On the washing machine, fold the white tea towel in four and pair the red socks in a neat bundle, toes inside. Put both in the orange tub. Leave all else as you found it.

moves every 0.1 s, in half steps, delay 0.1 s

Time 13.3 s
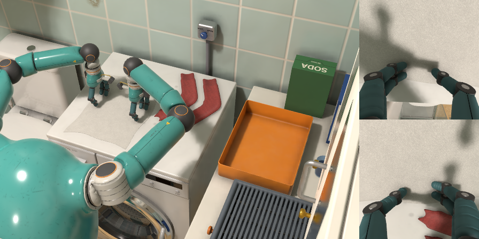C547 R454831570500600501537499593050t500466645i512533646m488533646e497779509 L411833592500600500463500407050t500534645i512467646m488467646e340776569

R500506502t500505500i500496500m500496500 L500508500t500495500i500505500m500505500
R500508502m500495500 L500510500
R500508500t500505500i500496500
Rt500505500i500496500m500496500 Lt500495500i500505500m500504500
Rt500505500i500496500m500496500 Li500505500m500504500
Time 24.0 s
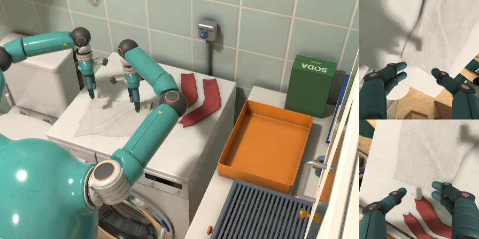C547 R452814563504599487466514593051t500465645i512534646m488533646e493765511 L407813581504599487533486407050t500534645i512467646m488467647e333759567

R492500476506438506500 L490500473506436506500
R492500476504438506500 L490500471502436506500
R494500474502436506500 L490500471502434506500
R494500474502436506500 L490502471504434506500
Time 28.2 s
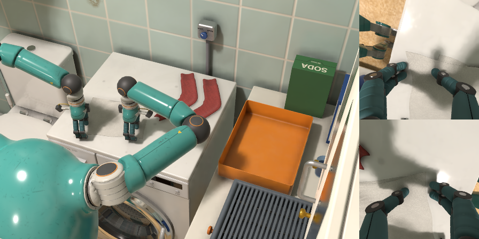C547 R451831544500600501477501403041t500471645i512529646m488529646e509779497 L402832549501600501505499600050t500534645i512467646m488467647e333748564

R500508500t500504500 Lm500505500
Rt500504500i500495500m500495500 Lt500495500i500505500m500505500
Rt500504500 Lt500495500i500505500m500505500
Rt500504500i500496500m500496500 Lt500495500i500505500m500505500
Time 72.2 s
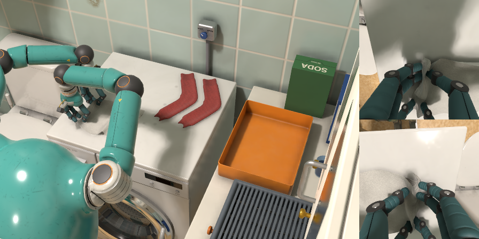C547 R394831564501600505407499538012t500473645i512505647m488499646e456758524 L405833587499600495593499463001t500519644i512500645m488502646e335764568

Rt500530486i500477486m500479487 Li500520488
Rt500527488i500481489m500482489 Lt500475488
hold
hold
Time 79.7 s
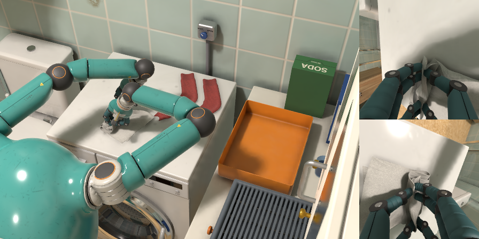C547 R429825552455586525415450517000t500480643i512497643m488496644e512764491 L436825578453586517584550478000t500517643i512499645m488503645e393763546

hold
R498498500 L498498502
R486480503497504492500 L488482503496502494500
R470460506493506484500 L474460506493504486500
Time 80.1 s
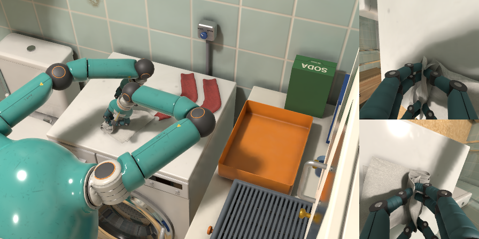C547 R429825552455586525415451517000t500480643i512497643m488496644e512763491 L436825578453587517584550478000t500517643i512499645m488503645e393763546

R455442509491508481500 L461440509490506479500
R447434510488510477500 L452432507488506477500
R443430512488510477500e416434554 L449428510488506477500
R441430514490510477500e409436549 L447430512488506477500
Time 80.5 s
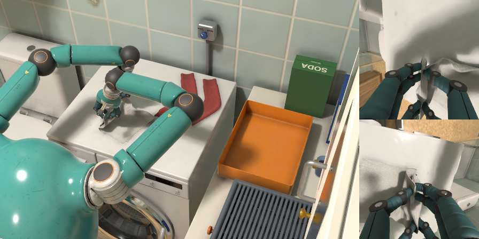C547 R420812554471594520409466526000t500480643i512497643m488496644e497750503 L428812579468594512589534471000t500517643i512499645m488503645e371749557

R435432515493508482500e409444541 L441430514489506483500
R429430517493506488500e414454532 L435430515491504491500
R425428519495504492500e414460526 L431428517496504494500
R423432520498504494500e411466522 L427430519496502494500
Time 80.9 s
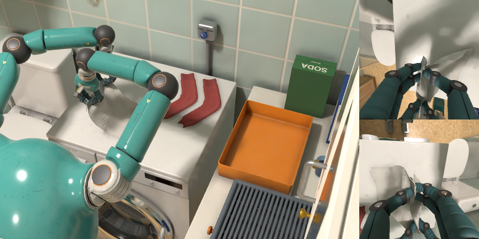C547 R406797557483597516408479533000t500480643i512497643m488496644e477740511 L415797582479598507591522466000t500517643i512499645m488503645e353742560

R425434519498504496500e409470519 L427436519496502494500
R427442521496504496500e411476512 L429442519496502496500
R433456521e416484510 L435454521e449472488
R439466520 L441466520498502500500e459470485
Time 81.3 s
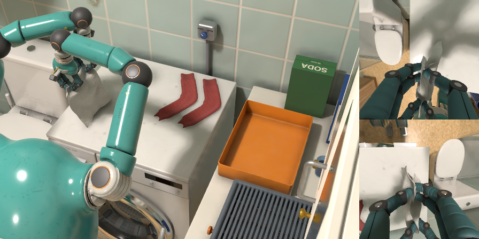C547 R390783562487598514408483536000t500480643i512497643m488496644e458734514 L399783586483598504591517463000t500517643i512499645m488503645e338736559

R447478520 L449478520498502502500
R461492515500500502500 L461492517
R504514500502500502500 L502512500502498502500
R545530483504500504500 L545530483504498504500
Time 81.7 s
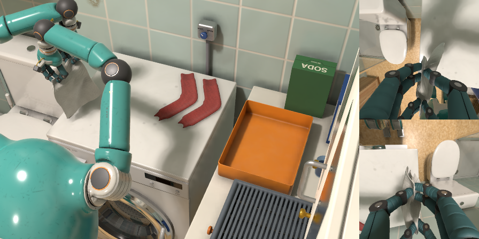C547 R380780565486598514408482535000t500480643i512497643m488496644e450735515 L390780590483598504591518463000t500517643i512499645m488503645e334735558

R568540473504500504500 L568540473504500504500
R568542473504500504500e587506486 L570542473504500502500
R562548476504498504500e581508482 L560548474506500504500
R560552474506498506500 L558552474507500508500
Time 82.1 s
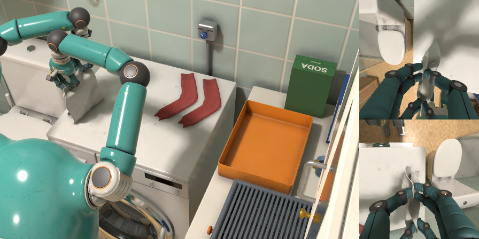C547 R393788560484597517409479535000t500480643i512497643m488496644e469736512 L403788585480598507591521464000t500517643i512499645m488503645e345737559

R562558474507498510500 L562558474507500510500
R562560474507498512500 L564560475509500509500
R560564474507498510500 L560564476509500509500
R558560476507498510500 L558562476507500508500e573522487
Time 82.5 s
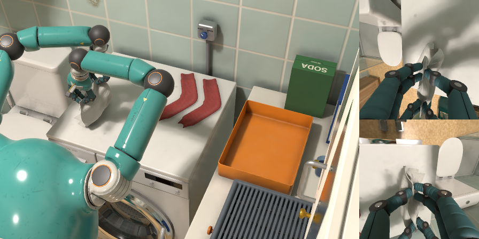C547 R405799555478595522410472532000t500480643i512497643m488496644e484742509 L415799580474596512589529465000t500517643i512499645m488503645e356740559

R556558476507498510500 L554558476507500508500
R552554476507500510500e565532459 L553552478509500509500
R545544481505500508500e551522462 L547546481507500508500
R539536485504498506500 L539538483504500506500
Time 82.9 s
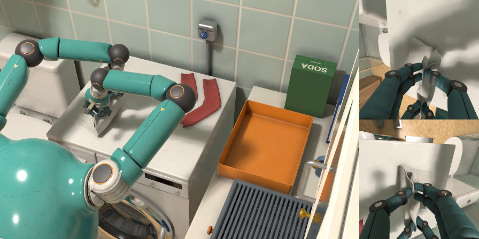C547 R418813550471592527412463529000t500480643i512497643m488496644e502750499 L428813574467593518587538467000t500517643i512499645m488503645e375748554

R535532485504498506500 L533532488504500506500
R535534485502500506500 L533532486504500506500
R535532485502500506500 L535530485504500506500
R535530485504498506500 L535530485504500506500
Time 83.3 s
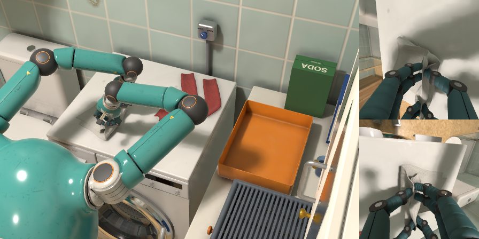C547 R425820547466589530413458528000t500480643i512497643m488496644e510756492 L435820571463590521585542469000t500517643i512499645m488503645e386753550

R533528486504498506500 L533530486504500506500
R527524488502498506500 L527526488502500506500
R516514493 L516514495502500504500
L506504500
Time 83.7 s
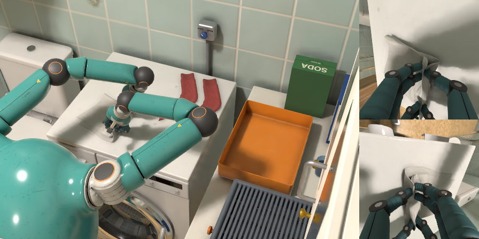C547 R432826544462587531415454525000t500480643i512497643m488496644e515760485 L442826569458588523583547470000t500517643i512499645m488503645e394759545

L500500500
hold
hold
hold
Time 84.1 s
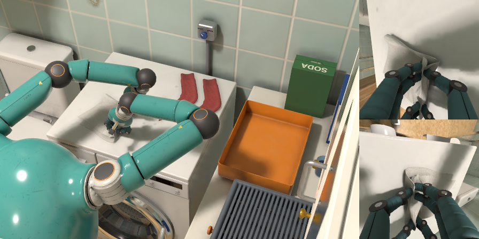C547 R432826544462587531415454525000t500480643i512497643m488496644e515760485 L442826569458588523583547470000t500517643i512499645m488503645e394759545

Rm500482489 Li500520488m500520487
Rt500516493i500496496m500495495 Lt500486494i500508494m500507494
Rt500498500i500520503m500520502 Lt500505501i500484501m500481501
Rt500485502i500531504m500533503 Lt500519503i500469502m500464502
Rt500480503i500536503m500539503 Lt500523503i500470502m500465502
Rt500485502m500526501 Lt500516501i500477500m500476500
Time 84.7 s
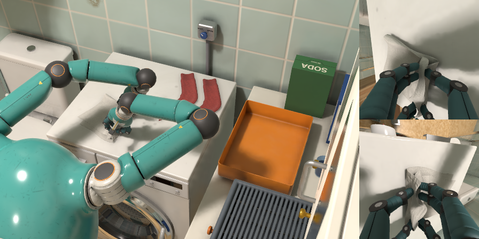C547 R432826544462587531415454525017t500477644i512512646m488511646e515759486 L442826569459588523583547470018t500522644i512486646m488487646e394759545

Ri500513499 Lt500506500m500490499
Rt500499500m500504500 Li500495500
R502498500i500501500 L502498500498500498500
R506482500496502494500 L506482498495500492500
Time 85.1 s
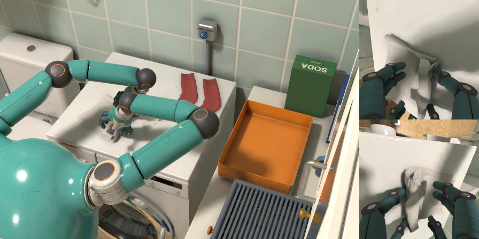C547 R432826544462587531415454525056t500463646i512536646m488536647e515759485 L442826569459588523583547470056t500537645i512464647m488464646e394759545

R512466499491504487500 L512464495491500487500
R512454499486506479500 L512452497486502479500
R506452504482508475500e462448531 L510452499482506475500
R487460515478518470500 L499462510476514470500
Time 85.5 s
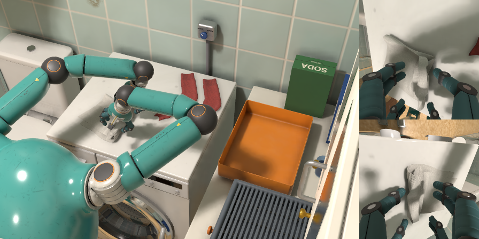C547 R435818544473593526411466531056t500463646i512536647m488537647e510751489 L444818568470594516588534466056t500537645i512464647m488464646e387753548

R468474528474528468500 L487476519472524468500
R453494539474534472500 L476494526474528472500
R449508542478534479500 L474504526478530479500
R456514533485526487500 L475512522485524487500
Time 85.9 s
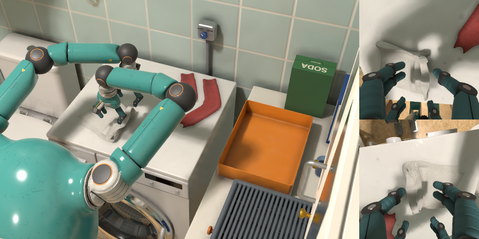C547 R429814549495599512414489550056t500463646i512536647m488537647e495745503 L443814571490599503586510449056t500537645i512464647m488464646e375752556

R470512524491518493500 L481514515491516493500
R485508513496510496500 L491508509496508496500
L496504502
R500500500
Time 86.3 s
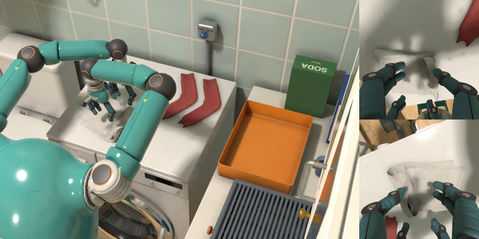C547 R422817554503600504422500563056t500463646i512536647m488537647e482746512 L439817574497600496578500438056t500537645i512464647m488464646e367755561

L500500500500500500500
hold
Rt500504500i500496500m500496500 L498500500t500496500i500504500m500504500
R496504498500494500500t500512500i500488500m500488500e498494498 L492504501500496500500t500488500i500512500m500512500
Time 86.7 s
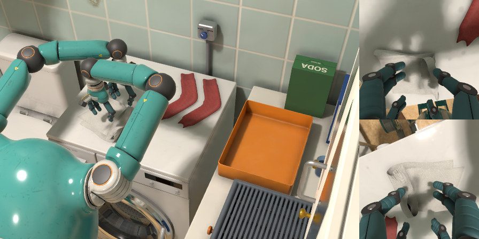C547 R422817554503600504422500563056t500463646i512536647m488536647e482746512 L439817574497600496578500438056t500537645i512464647m488464646e367755561

R494510496500490498500t500512500i500488500m500487500 L486508503498492500500t500488500i500512500m500512500
R492512495500490498500t500512500i500488500m500487500 L480512503498490500500t500488500i500513500m500512500
R492512495500490500500t500504499i500497499m500496499 L480512503500488500500t500497499i500503499m500502499
R494512494500488500500t500514496i500489497m500489497 L482512503500488500500t500487496i500510497m500510497
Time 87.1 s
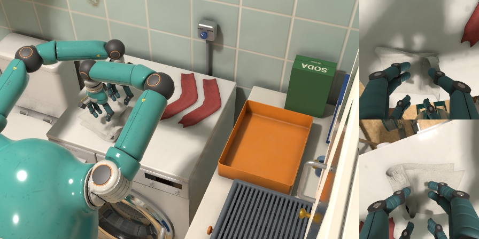C547 R421818553504600504419500559032t500475646i512524647m488524647e481746512 L436818574497600495581499442032t500525645i512476647m488476646e365756562

R494512494500488498500t500502500i500498500m500498500 L482510501500490498500t500498500i500502500m500502500
R494510496500488498500t500510497i500492498m500491498 L480512503500490498500t500490497i500509498m500508498
R494512496500488500500t500498502i500500501m500500501 L480512503498488500500t500502502i500500501m500499502
R494516496500490500500t500505499i500496499m500496499 L484516503498490500500t500496499i500504499m500503500
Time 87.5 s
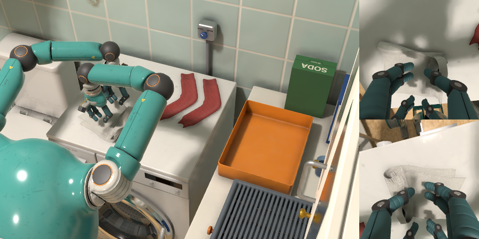C547 R420821552504600504414501551017t500483644i512518645m488517646e480747513 L432821575499600495586499448018t500517644i512482646m488482645e360756564

R496520496500494500500t500496502i500502501m500503501 L490520503500494500500t500487495i500510497m500510497
R496522496500496500500i500501501 L494526500t500499500i500501500m500501500
R498524498 L496530500t500507503i500495502m500497502e498508502
R500526500 L498530500e500508502
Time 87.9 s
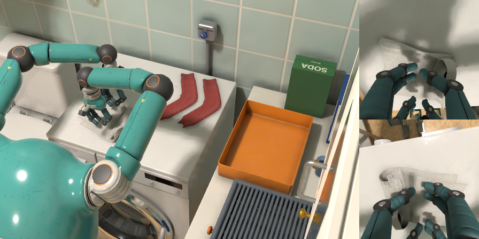C547 R418825551504600505412501547017t500483645i512517646m488517646e480750514 L429825575499600494588498453003t500509641i512489644m488488644e357758565

R500526500t500499500 L500528500
R500526500 L502528500
R500520500 L502522500m500499500
R500514500 L500514500
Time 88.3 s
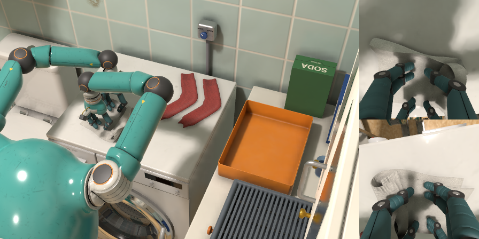C547 R418830551504600505411501546019t500481645i512518646m488518646e480753515 L429831576499600494588498453019t500519645i512482646m488483647e357761565

Ri500501501
hold
R502508500498500498500
Li500499501
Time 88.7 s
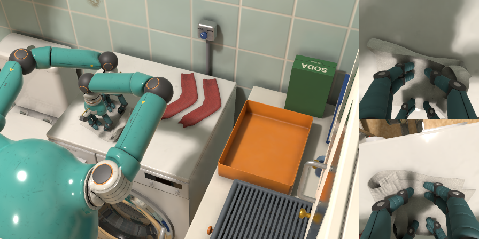C547 R418831552503600505411501547019t500481645i512517646m488518646e480753516 L429832576499600495588499453019t500519645i512483646m488483647e358761565

Ri500502501
Ri500502502 Lm500499500
Ri500503502 Li500498501
Li500498502
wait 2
Ri500504502
Rt500500501i500504503
Li500497501
Rt500497501i500508503m500503501 Lt500503500i500495501m500498500
R504508498t500487500i500518502m500511500 Lt500511500i500485501m500489500
R506508498t500476499i500530500m500519500 L502506498t500519500i500473500m500481500
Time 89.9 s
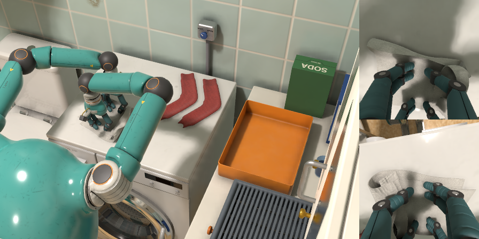C547 R418831552503600504411501547020t500481646i512517646m488519647e480753516 L429832576499600495588499453020t500520645i512482646m488482647e358761565

R504508498t500466498i500542499m500525500 L504506498t500524500i500462499m500475500
R504508498t500467498i500550495m500529500 L504506498t500526500i500454496m500473500
R504508498t500477499i500553490m500531499 L502506500t500526499i500451491m500471499
R504508500t500478499i500547487m500524499 L502506500t500528498i500453487m500469497
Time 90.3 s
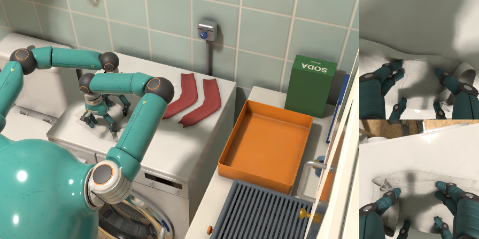C547 R419831551503600505411501546081t500449645i512548646m488545647e481753515 L430832575499600495588499453074t500545646i512451646m488456647e359761565

R504506500t500483499i500527491m500520498 L502504500t500520499i500482496m500472496
R506506498t500485498i500493505m500517498e502496498 L502504500t500510500i500508506m500480496
Rt500497500i500479510m500511498e502496498 L504500500t500503500i500519509
R504502498t500504501i500480509 L506500498t500499500i500515507m500505502
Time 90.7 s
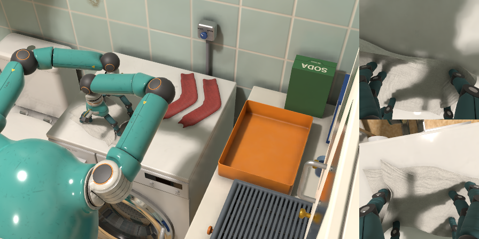C547 R420832551504600505411501547126t500423644i512585640m488574646e482753514 L431833575499600494588499453126t500571645i512419642m488420643e359762565

R504500498t500506501i500489504m500501499 L506500498i500508503m500511504
R506500496t500504501i500491503m500499500 L504500498i500506502m500507503
Ri500492503m500496501 L504502498t500495502i500508503m500506503
R506502498t500503502i500492503m500494503 L504502498t500490503i500510503m500508503
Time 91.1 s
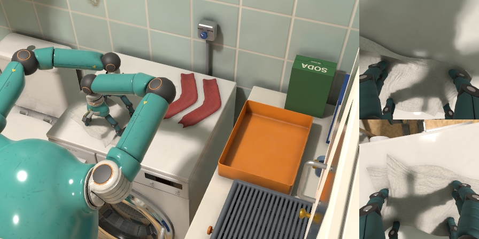C547 R421831550504600504411501547126t500429645i512573645m488576645e482753514 L432832574499600495588499453126t500570645i512428646m488427646e360762565

Rt500510503i500488503m500488504 L506502498498498498500t500487503i500512503m500510503
R506504498t500516504i500484504m500485504 L506502496
R506504498i500487503m500488503 Lt500496501m500505501
R508506497t500505501i500491502m500493502 L504506498t500501499i500504501m500501500
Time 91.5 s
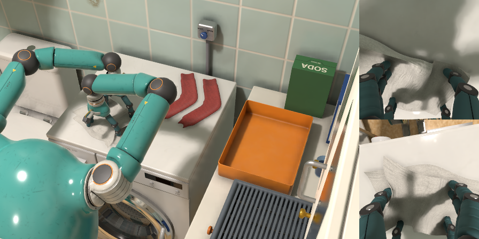C547 R421831550503600505411500546107t500441649i512565648m488565649e483753513 L432832574499600494589499454106t500558648i512435648m488435649e361762564

R508506497498500496500t500498499i500496501m500498500 L506506498t500504499i500502501
R508508497t500495498i500498500m500501499 L506504498t500504498i500502500m500499499
R508508495t500495498 L506504498t500503499
R508506495i500497500m500500499 Lt500502499i500503500m500499499
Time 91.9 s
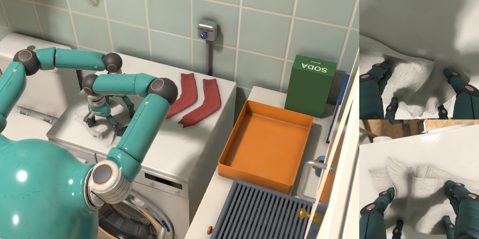C547 R422831549503600505411501546107t500440648i512564647m488564648e484753513 L433832573498600494589499454110t500561647i512434647m488434648e362762564

R508506497t500498499i500496500 L504502498498500496500
R508504497498500496500 L506502498
Rt500498499 Lt500502500
R506504498 L506504498i500502501
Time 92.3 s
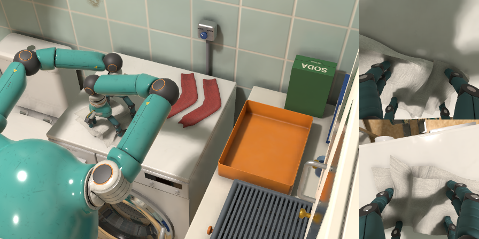C547 R423831549504600505411501546109t500438647i512564646m488564647e485753513 L434832573499600494589498454112t500562646i512434646m488433647e362762564

R506504498i500497500m500500499 L506502498
R508504497498500496500 L506502498
R508504497
R506504498m500499500 L504502498t500500499i500503500
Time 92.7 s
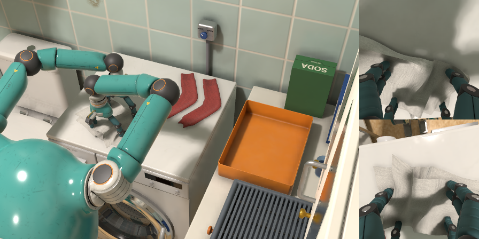C547 R424831548504600504411502546111t500436646i512564646m488565647e485752512 L435832572500600494589498454114t500564646i512433646m488433647e363762564

R506504498 L506502498
R506502498t500494499i500505501m500504500 L506502498
R506502498i500506501m500505500 L506502498
R506502498i500505501m500505500
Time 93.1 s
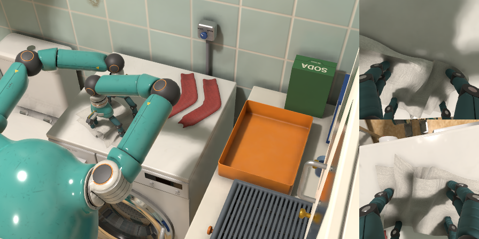C547 R425831548505600504411502546114t500435646i512566646m488566646e486752512 L436832572500600494589497454114t500564646i512433646m488433647e363762564

Rt500498500m500501500 L502500500498500498500
L502500500
L500502500500500498500
Ri500499501 L500502500
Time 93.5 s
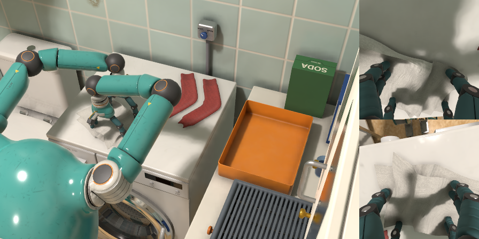C547 R426831548505600504411503546123t500430645i512571646m488570646e486752512 L437832572500600493589497454114t500564645i512434646m488433647e364762564

hold
Ri500498501
hold
R500502500t500502500i500498500m500497500 Lt500499500i500503501m500501500
R500486500t500511500i500490500m500488500 L500484500t500489502i500511503m500509502
R498466500t500512500i500488500m500488500e490476497 L500462500t500476502i500520503m500519503
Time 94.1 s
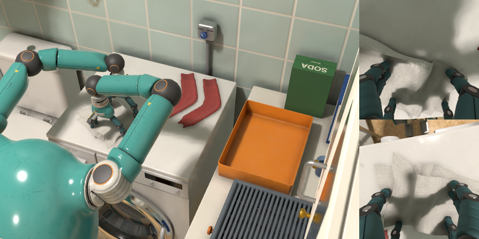C547 R426831548505600504411502546122t500431645i512571647m488568646e486752512 L437832572500600494589497454113t500564645i512434646m488433647e363762564

R490458501500504498500t500509500i500489500m500488500 L498452504500504500500t500465500i500529502m500528503
R482462497500508500500t500506500i500489500m500488500 L497456508500508502500t500510498i500496498m500495498
R476472498500510502500t500504500i500489500m500488500 L497468510500508502500t500513498i500496498m500494497
R474474500502510504500t500505500i500489500m500488500 L497474510502510502500t500509498i500501498m500499497
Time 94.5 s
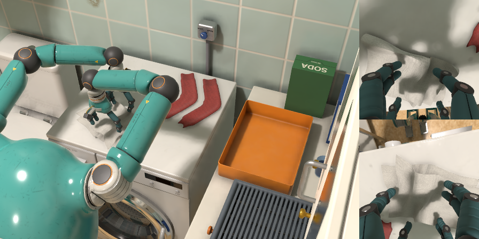C547 R423823547505600503413503550091t500444646i512554647m488551647e484747511 L436823573500600493587497451081t500548648i512451648m488448649e363757563

R474478498502510504500t500506500i500489500m500495500 L495478510502510504500t500494499m500506498
R474482496502508504500t500508500i500490500m500495500 L495480510502510504500t500488499i500510499m500509499
R482488497t500509500i500496500m500496500 L498488506i500504500m500511500
R494496500500502500500t500509500i500497500 L500496504t500494500i500504500m500505500
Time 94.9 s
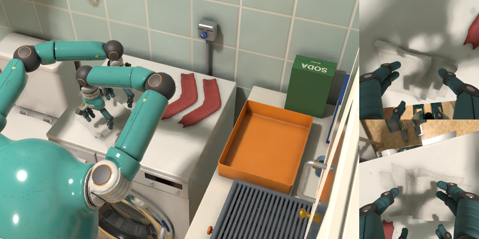C547 R418818547503600505416500555073t500452646i512542647m488542646e481745511 L435818575497600495583500444072t500544646i512457647m488453647e364756562

R500500502t500503500i500494500m500494500 Lm500505500
Rt500498500i500498500m500499500 Lt500499500m500503500
R500502500500502500500t500504500i500497500m500497500 L500502500t500492499i500506499m500507499
R494516498500512500500 L502516500502508500500t500497500i500504500m500505500
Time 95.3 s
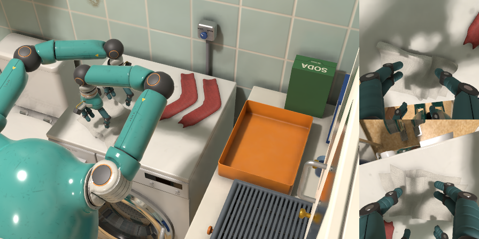C547 R417818547503600504417500556065t500456646i512538647m488538647e481745512 L435818575497600495583500444065t500541646i512460647m488459647e364756562

R488532499498526502500 L504536502502516498500t500490498i500509499m500508499
R486540501496536502500t500503499i500496499m500497499 L504546502502520498500t500501500i500501500m500501500
R486542501496538502500t500508499i500493499m500493499 L502548502504522498500i500499500
R490536499498528502500t500501500i500501500m500501500 L504540502504516498500
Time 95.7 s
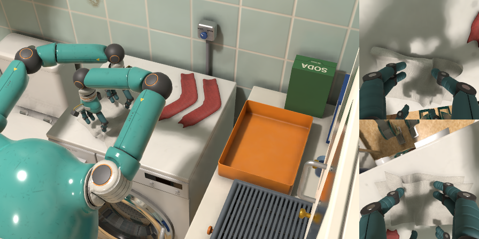C547 R415823547503600502427500569058t500461646i512536647m488536646e479747514 L436824575497600497577500437050t500533645i512467646m488466646e364759563

R494528498500512502500i500502500 L502532502
R498524498 L502524500500502500500
R500524500t500499500e494506504 L500524500
R500516500i500501500 L500516500
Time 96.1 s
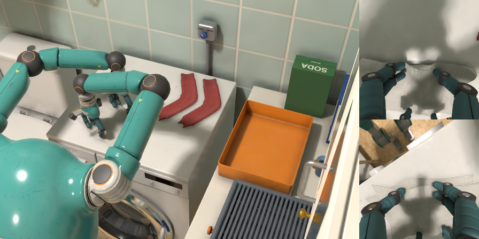C547 R414830547502600501437500577056t500463646i512536646m488536646e478751516 L436831576498600498572500431056t500537645i512464646m488464646e365763563

hold
R500508500m500501501 L500506500i500499501
Lm500499501
hold
Rt500501500i500502501
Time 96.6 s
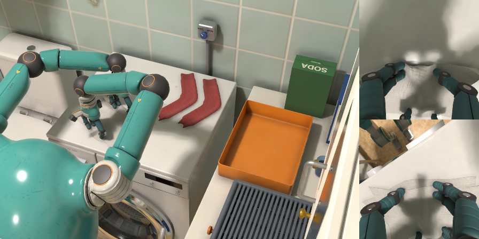C547 R414831547502600502437500577057t500462645i512536646m488536646e477751516 L436832576498600499572501431056t500537645i512464646m488464646e365763563

R500506500
R500496500m500502501
R500486498498502500500 Li500499501
R500488494500504500500
R501500490500506500500i500500499m500499500
R501512492
